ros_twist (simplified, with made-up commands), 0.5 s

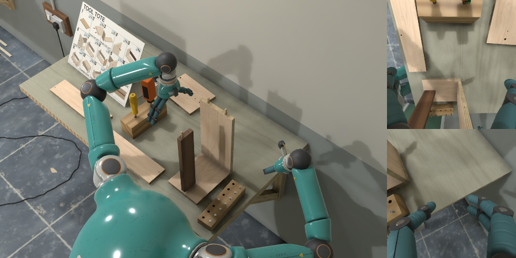R 586 -95 76, 22 48 -85, 91 -42 0, 60, tips 0 -39 146, 12 38 147, -12 38 147. L 453 312 201, 0 0 -100, 100 -6 0, 126, tips 0 100 128, 12 -99 131, -12 -99 131. Base. Camera -406 -693 1605, 46 47 -76, 69 -72 -3

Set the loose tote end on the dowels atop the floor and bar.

right_twist: {linear: {x: 0.000, y: 0.000, z: 0.000}, angular: {x: 0.00, y: 0.00, z: 0.00}}
right_gripper: {position: 0.060}
right_thumb: {thumb_x: 0.000, thumb_y: 0.000, thumb_z: 0.000}
right_index: {index_x: 0.000, index_y: 0.000, index_z: 0.000}
right_middle: {middle_x: 0.000, middle_y: 0.000, middle_z: 0.000}
left_twist: {linear: {x: 0.132, y: 0.076, z: 0.099}, angular: {x: -0.03, y: 0.04, z: 0.09}}
left_gripper: {position: 0.126}
left_thumb: {thumb_x: 0.000, thumb_y: -0.011, thumb_z: 0.007}
left_index: {index_x: 0.000, index_y: 0.011, index_z: 0.005}
left_middle: {middle_x: 0.000, middle_y: 0.009, middle_z: 0.006}
cmd_vel: {linear: {x: 0.000, y: 0.000}, angular: {z: 0.000}}
